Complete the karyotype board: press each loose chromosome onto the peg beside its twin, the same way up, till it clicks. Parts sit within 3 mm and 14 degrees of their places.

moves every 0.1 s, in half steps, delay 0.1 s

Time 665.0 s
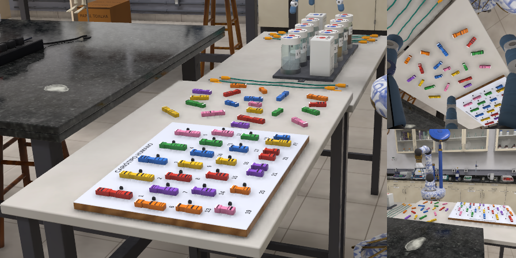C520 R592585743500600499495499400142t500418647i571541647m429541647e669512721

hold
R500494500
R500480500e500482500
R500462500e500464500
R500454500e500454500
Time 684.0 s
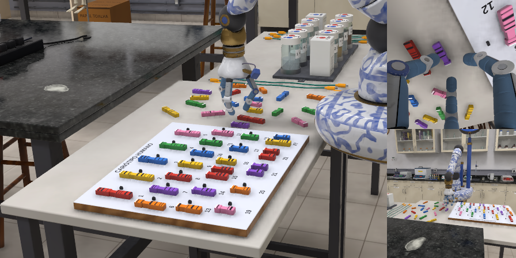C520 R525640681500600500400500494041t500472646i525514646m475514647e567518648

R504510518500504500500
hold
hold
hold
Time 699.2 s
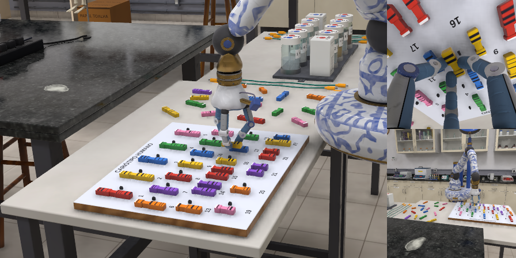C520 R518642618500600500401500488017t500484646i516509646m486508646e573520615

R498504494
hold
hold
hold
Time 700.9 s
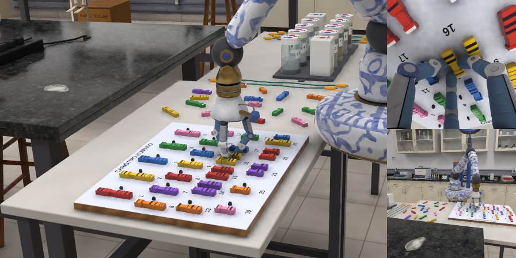C520 R517648617500600500401500489017t500484646i516509646m486507646e569523615

Rt500501500i496498499
R501498502i499499500m501500500
Rt500499500i501500500m500500499
R501496502i501500500m499501500
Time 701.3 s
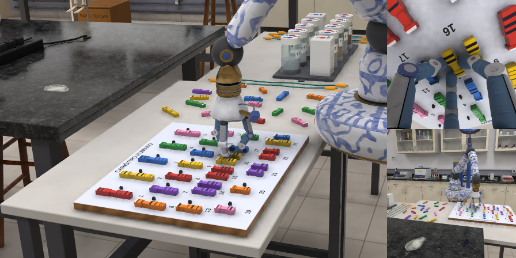C520 R517647617500600500401500489018t500484646i517510647m486508646e569523615

R501494502t500498500i501501500m498501500
R502486499t500497500i502501499m497502500
R502478499500498500500t500495500i503502499m496502500
R500478500502486499500t500495500m496502500
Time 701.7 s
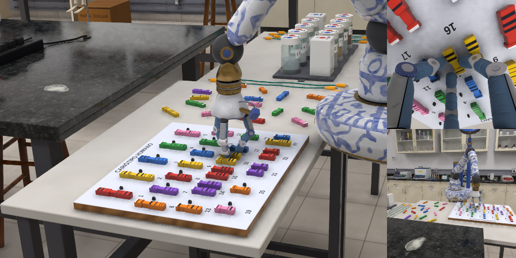C520 R518645617500600500401500488024t500480646i519511646m483509646e571521615

R498484501502474499500t500503501i499499501m501500501
R497492497500466500500t500510500i493496501m507496501
R495496493500464500500t500510500i491495501m509495501
R497500492500464500500i491495500m505498500
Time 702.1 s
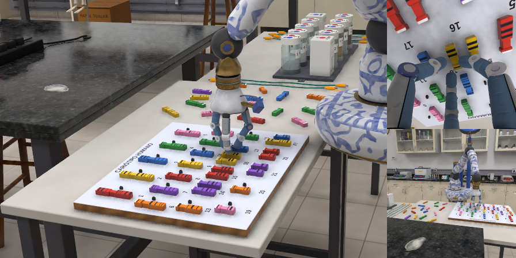C520 R517643617500600500406500467014t500487647i515509647m487507647e572520617

R498504494500464500500m504498499
R499508496500464500500t500503499i496498498m505497498
R499508498500468500500t500508496i491495494m511493494
R500512500500480500500t500500501i499500500m501500500
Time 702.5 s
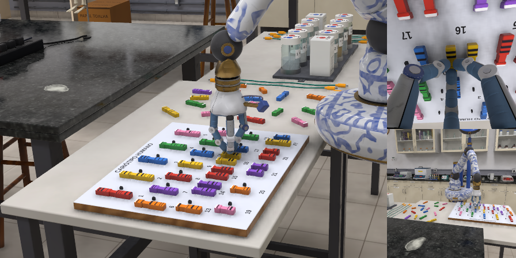C520 R517644616500600500416500446003t500490646i509505646m492505646e570520618

R500514500i502501502m498502502
R500518500t500498501
R500528500t500497501m497501501
R500532500t500496502m497501502
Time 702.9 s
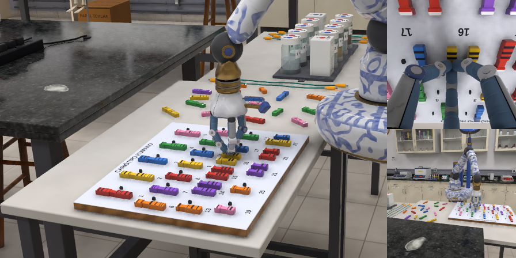C520 R517645616499600500419500441001t500492645i507505645m493504646e569521619

R500534500i503501502m496502502
Rt500496502i502501501m498501501
R500532500t500499501i499499500m501499500
R500518500t500498501i500499500m500499500
R500498500t500495502i503501502m496502501
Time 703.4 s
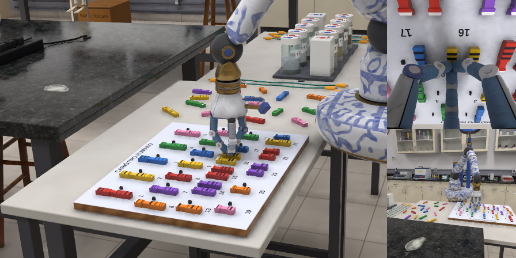C520 R517645616500600500419500441001t500492644i508505644m494504645e569521619

R500476500t500487503i510505503m488506502e516488498
R501458502t500481502i515509502m483510502e525480499
R500464500t500485501i514508501m485508501
Rm491505500
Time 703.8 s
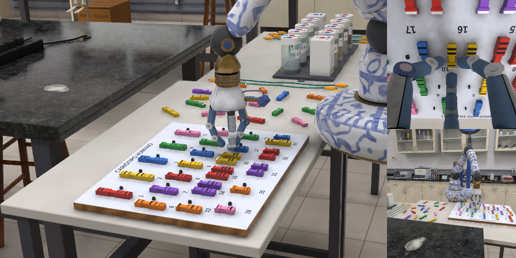C520 R517640616500600500419500441029t500476647i518511647m481511647e572519619

hold
Rm499501500
R503500503
R509500518500506500500
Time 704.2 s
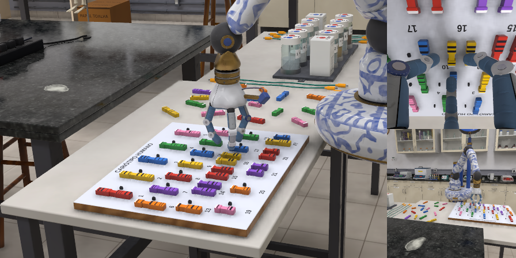C520 R517639616500600500419500441041t500471647i525514647m475514646e573518619

R517498541500516500500
R530498572500528500500
R541498596500538500500
R549500612500544500500
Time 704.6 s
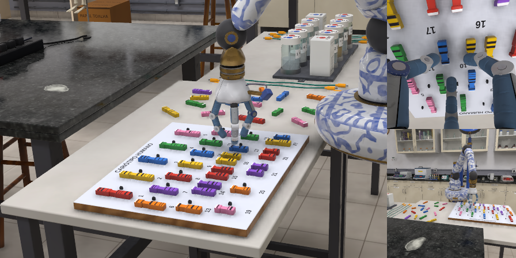C520 R521639626500600500411500454041t500471647i525515647m475514647e574516623

R551500620500546500500
R554500623500546500500
R554498623501548497500e508490542
R554498623501548497500e505494538
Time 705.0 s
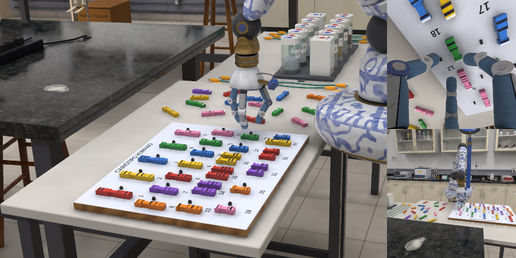C520 R534639654499600499401499490041t500471647i525514647m475514647e578511636

R554500623502548499500e500496542
R553500624502548499500e497500546
R554500623502548499500e493504547
R553502624502548499500
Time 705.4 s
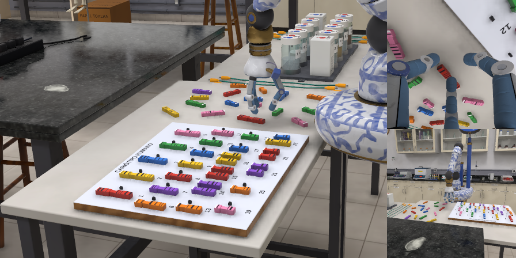C520 R543639677500600499402500521041t500471647i525514647m475514647e578511643

R553504619502546499500
R547510607501540497500
R540516588502534499500
R528524560502524499500
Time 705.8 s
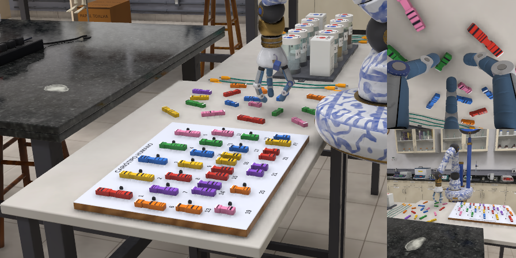C520 R554640700500600499413500550041t500471647i525514647m475514647e576513655

R518526538502514499500
R507518519502508499500
hold
hold
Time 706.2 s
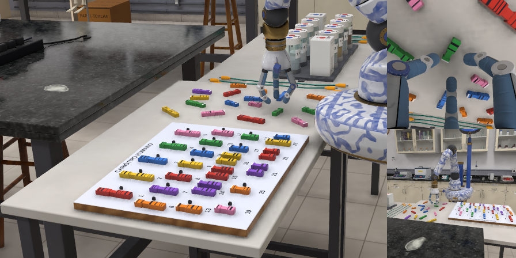C520 R557645707500600500419500559041t500471647i525514647m475514647e572517662

hold
R500514500
R499528498
R499536498
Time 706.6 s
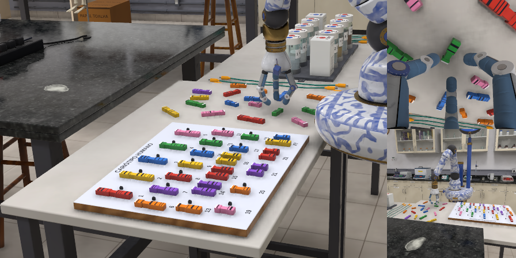C520 R557646707500600500419500559041t500471647i525514647m475514647e572517662

R502536499t500504500i497498500m502499500
R502526499t500509500i492495500m507496500
R500514500t500507500i494497500m506497500
R500506500t500505498i494497498m506497498
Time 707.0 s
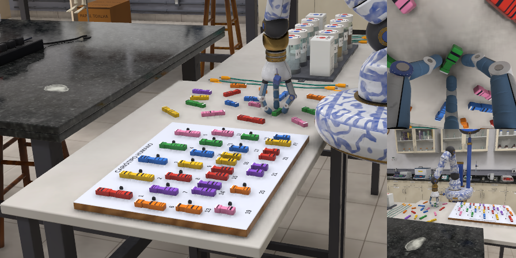C520 R557653707500600500419500559029t500479647i520511647m480512647e568521666

Rt500504498i494497498m506497498
hold
Rm503498499
Rt500502500
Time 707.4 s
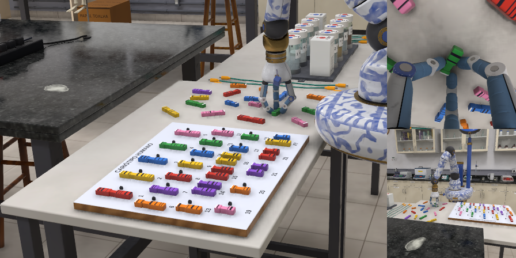C520 R557653707500600500419500559020t500481645i515509645m485510645e568521667

hold
R500498500i499499500
R500482500t500502499e503492484
R499462498500498500500i499498499
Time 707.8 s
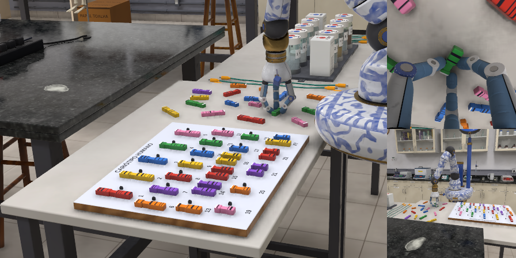C520 R557652707500600500419500559020t500482646i515509645m485509645e568521666

R492446484500486500500t500503499
R484442467500470500500m502498499
R474452444500446500500
R465466421499428498500
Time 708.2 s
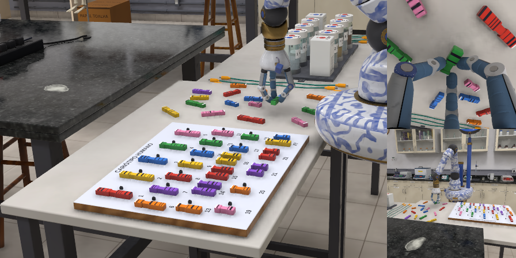C520 R555642702500600500411499546019t500482646i514509645m485509645e573515659

R460484406499416498500m501498500
R456494401499410498500
R455500399497406499500
R455500399497406499500
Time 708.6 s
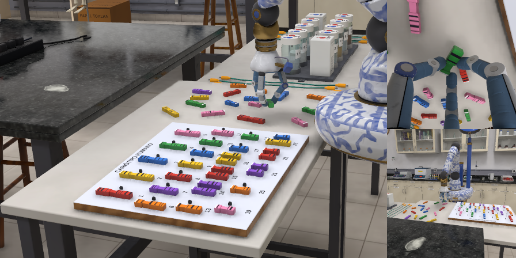C520 R546639683500600501401500485019t500482646i514509645m485509645e579510651

R455502399498408501500e500498470
R455502399498410501500e496502470
R461506410498420501500
R470512428498434501500
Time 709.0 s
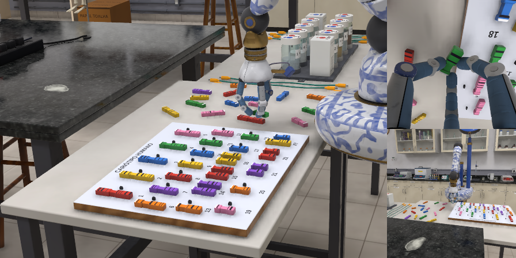C520 R536640660500600501437501423019t500482646i514509645m485509646e579510643

R480518450498454501500
R486520467500470500500i499498500m502497499
R492514484500486500500
hold
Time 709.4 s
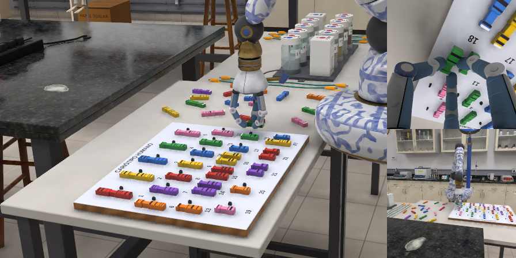C520 R533643652500600501458501409019t500482646i515509645m485509645e575512641

R501500502498500501500
hold
hold
R497506499
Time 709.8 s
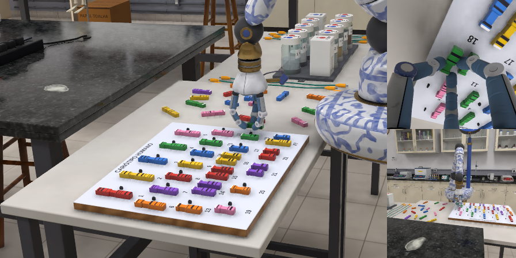C520 R533643652500600500458500409019t500482646i515509646m485509645e575512642

R496512499500498500500
R496512499
R500510500
R500508500
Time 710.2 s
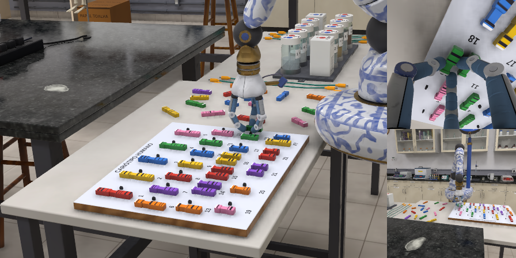C520 R532646652500600500459500409019t500482646i515509646m485509645e573514642

R500508500
R500508500
R501508502
hold
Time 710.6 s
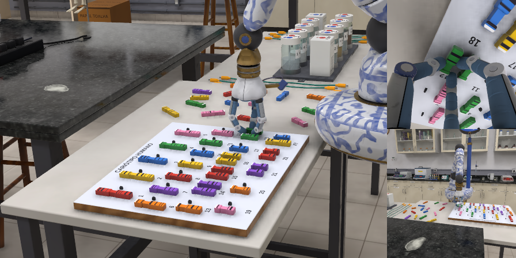C520 R533647652500600500459500409019t500482646i514509646m485509645e572515642

hold
hold
R501500497i500498499m501498499
R499498496t500501500i500499500m500499500
R499496498t500499500i501500500m499500500
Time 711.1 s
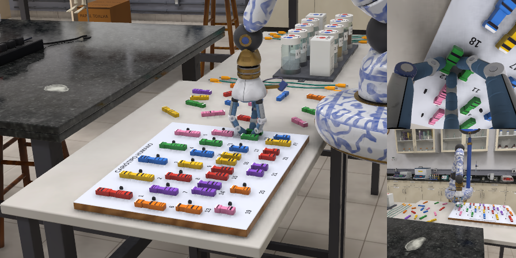C520 R532648652500600500459500409019t500482646i515508645m485509645e571515642

R500494500t500499500i501501500m499501500
R500486500t500498499i502502500m498501500
R500478500500502500500t500498500i503502500m497502500
R500476500500514500500t500498500i503502500
